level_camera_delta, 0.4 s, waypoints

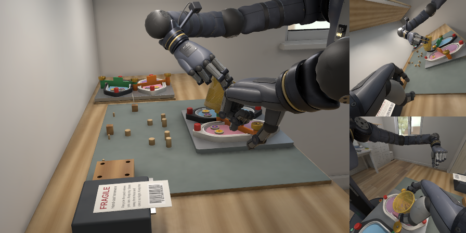R 113 201 827, 58 80 15, 31 -4 -95, 54, tips 15 11 124, 24 81 126, 7 80 125, -10 43 56, -22 41 51. L 109 213 514, -23 91 34, 50 41 -76, 17, tips 15 -24 124, 15 -69 125, 6 -43 74, -10 -40 66, -21 -39 60. Base. Camera 360, -1 33 94, 100 3 0

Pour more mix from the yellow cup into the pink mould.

R541508464494470521485t501511499i500495499m500495499r500500500l500500500 L500500500500500500499t500500500i500500500m500500500r500500500l501500500 B500500500
